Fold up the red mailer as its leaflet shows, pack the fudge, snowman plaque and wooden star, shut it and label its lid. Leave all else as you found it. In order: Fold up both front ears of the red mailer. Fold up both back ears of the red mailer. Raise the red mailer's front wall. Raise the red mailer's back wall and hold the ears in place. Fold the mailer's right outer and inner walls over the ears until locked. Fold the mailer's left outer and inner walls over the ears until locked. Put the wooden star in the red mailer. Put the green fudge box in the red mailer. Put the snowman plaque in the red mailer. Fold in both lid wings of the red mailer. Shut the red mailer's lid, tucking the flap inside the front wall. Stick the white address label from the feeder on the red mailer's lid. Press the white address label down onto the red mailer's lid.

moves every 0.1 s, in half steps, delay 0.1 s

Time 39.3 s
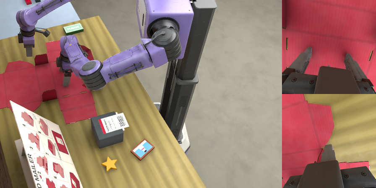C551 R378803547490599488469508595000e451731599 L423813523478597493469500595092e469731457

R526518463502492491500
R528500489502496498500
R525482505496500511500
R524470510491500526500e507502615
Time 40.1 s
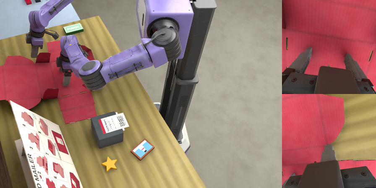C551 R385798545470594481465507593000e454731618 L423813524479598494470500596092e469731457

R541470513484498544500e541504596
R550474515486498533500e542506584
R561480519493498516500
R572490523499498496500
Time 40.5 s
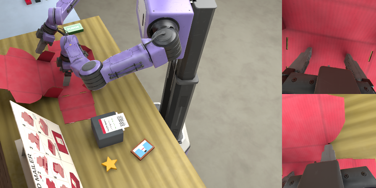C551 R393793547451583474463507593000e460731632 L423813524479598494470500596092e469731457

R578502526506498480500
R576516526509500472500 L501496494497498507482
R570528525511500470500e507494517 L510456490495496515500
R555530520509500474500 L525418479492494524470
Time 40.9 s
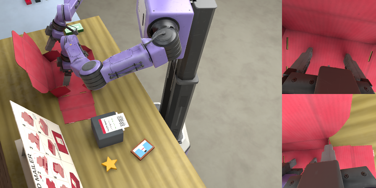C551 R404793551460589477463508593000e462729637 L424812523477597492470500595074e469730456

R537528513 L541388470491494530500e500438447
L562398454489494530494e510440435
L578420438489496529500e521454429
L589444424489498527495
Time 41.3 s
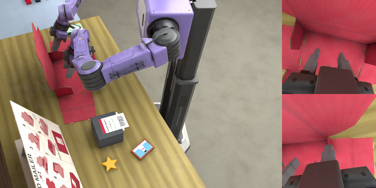C551 R409795552467592479464508593000e463729638 L432796517462591487467500594052e470721446

L596460415489498527500
L591492422490500522500
L578534438493500518500e533518457
L558580461496500511500e523546483
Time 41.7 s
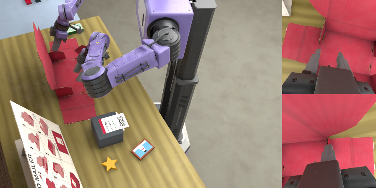C551 R409795552467592479464508593000e463729638 L446792505450585483467500594047e475718436

L537614483e513564506
L508610490498498502497
L473576487
L443540478500500500500
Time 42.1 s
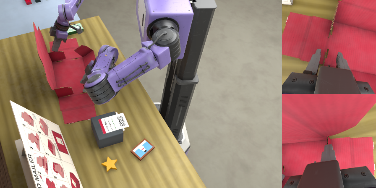C551 R409795552467592479464508593000e463729638 L449808502448583481466500594044e477726437

L423518472
L419518469500500500484
L423528470500500500500
L436534473
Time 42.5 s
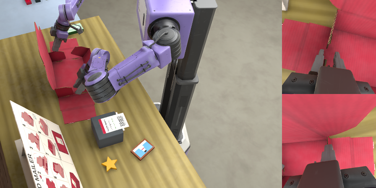C551 R409795552467592479463508593000e463729638 L439808499449584481466500594029e476723436

hold
hold
hold
hold
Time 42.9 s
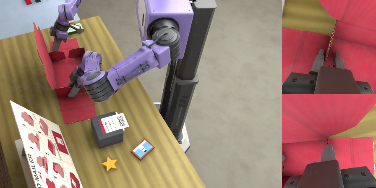C551 R409795552467592479464508593000e463729638 L434810497450585482466500594029e476722436

hold
R506514501 L495512493499508506486e508506490
R516518501 L492510491499512506500e512506486
R518518501 L494512489499512506500
R512514500 L497512493499508506485
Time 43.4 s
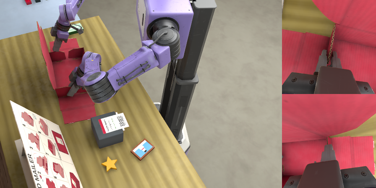C551 R411796553467592479464508593000e463729639 L433810497449584483470500595015e477722435

R504510499
hold
hold
R501504504
R499486529503500495500
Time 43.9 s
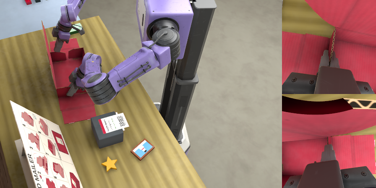C551 R412796552467592479464508593000e463729639 L433810496448584485471500596007e478722434

R497470560504502491500 L499516496
R495472594511504484500e525466546
R494488619514506477500e529468547
R496508631519508472500e530478541
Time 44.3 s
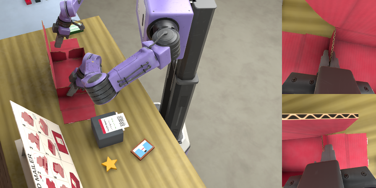C551 R412792562471594482465507594000e467725645 L433810496448584485471500596007e478722434

R495520635519508470500
R495528633520508468500
R494540627518506468500
R491562612517504470500
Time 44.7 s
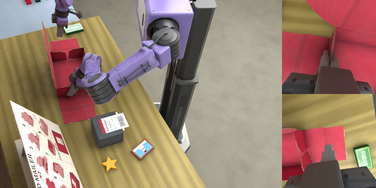C551 R411795583486599493470502595000e471722650 L433810496448584485471500596007e478722434

R486584590512502475500e499520492
R488600557507502484500e492534481
R493600530504502491500e492540477
R496576511
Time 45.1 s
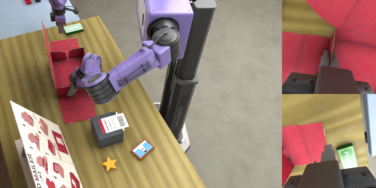C551 R410807597499600499471501596000e470726648 L433810496448584485471500596007e478722434

hold
hold
hold
hold
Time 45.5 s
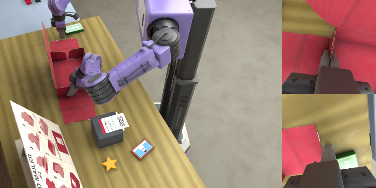C551 R410814598499600500472500596000e470728647 L433810496448584485471500596007e478722434

hold
hold
R498504498
R495504497
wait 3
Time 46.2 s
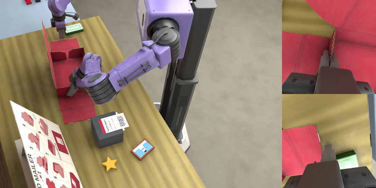C551 R409814597499600500472500596000e469728647 L433810496448584485471500596007e478722434

hold
R499504496 L500516498503500506500
R500502492 L500514498507500507500
R503498481498500500500
R503488471494500503500
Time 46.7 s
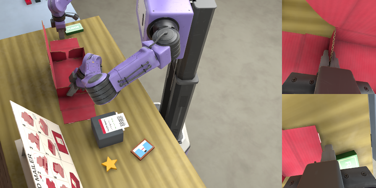C551 R410814596499600500472500596000e469728646 L433810496447584487471497596007e478722433

R504472465483500507500 L499516496
R502454465472502513500 L499516496497500505500
R500442459461502520500 L500516498494500503500
R502436455457504522500
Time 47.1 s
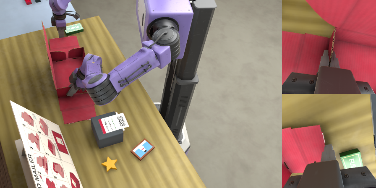C551 R410808592493599489472509596000e472725650 L433810496447584486471498596007e478722433

R503436453455504523500 L498516498496502503500
R503434451455506523500e553482545 L498516498496502503500
R504436448453508523500e552486539 L498516498496502503500
R504436444453512523500e549486535
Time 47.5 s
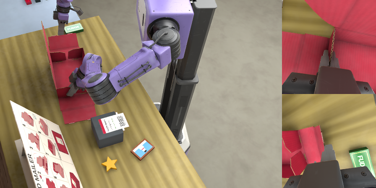C551 R411797585481592467473527592000e480722657 L433810496447584485471499596007e478722434

R507438438455512521500e542488529
R509442431455514521510
R508448423455514519500
R507456417456516516522
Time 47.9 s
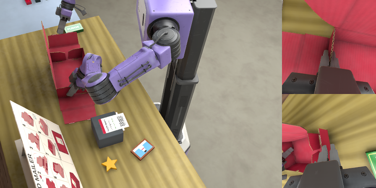C551 R412787575467579448475546585010e486720661 L433810496448584485471499596007e478722434

R511472406459514512500
R518490401465510507525
R523512404472506501500
R521530417477502498520
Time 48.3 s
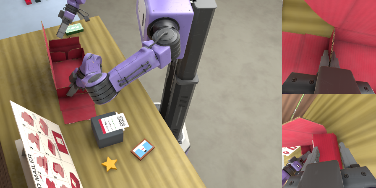C551 R414783563460567437477559577057e486722661 L433810496448584485471499596007e478722434

R518552434485500497500e482552471
R513568449491500498500
R509578464506500501500
R505578475522500506488
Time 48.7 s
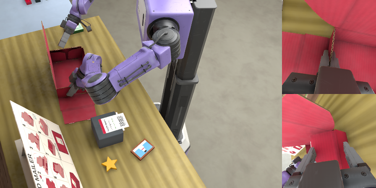C551 R418792551460561432478566572077e482732655 L433810496448584485471499596007e478722434

R503568485534500510500
R499558494543500512478
R496544501547500513500
R498536498549500513490
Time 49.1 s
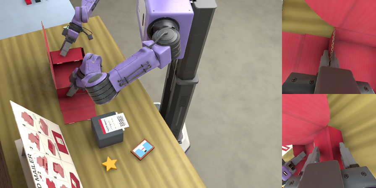C551 R418801550456571445475549583055e480738651 L433810496447584485471499596007e478722434

R494526503549500513493
R496520501547500513496 L498516500
R494516503547500513500e476526458
R495510505549500513492
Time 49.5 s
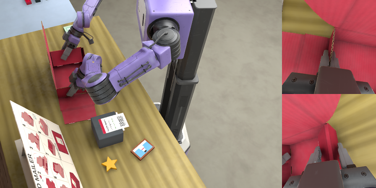C551 R418803550450579465472524593042e476741645 L433810496447584485471499596007e478722434

R495508505549500513500
R495506507550500515500
R494508511550500515500
R494506511547500513500
